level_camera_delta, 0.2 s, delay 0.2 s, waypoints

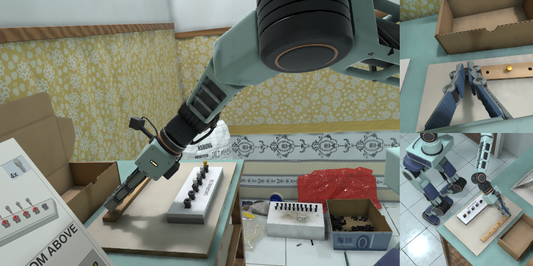R -229 344 670, -75 66 4, 6 1 100, 9. Base. Camera 396, -3 29 95, 99 11 0

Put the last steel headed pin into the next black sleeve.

R505480500500500500491
